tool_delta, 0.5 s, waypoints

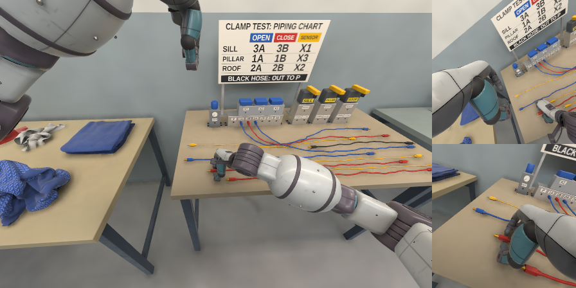R -5 530 437, -34 94 1, -6 -3 100, 13, tips 24 34 133, 26 81 136, 9 55 93. L -58 101 425, 0 100 0, 7 0 -100, 13, tips 24 -34 133, 26 -81 135, 8 -55 93. Base. Head -4 40. Camera 530, 0 64 77, 100 0 0

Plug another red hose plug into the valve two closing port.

R498500503500500500501t500499500i500500500m500500500 L500500500500500500499t500501500i500501500m500500500 B500500500
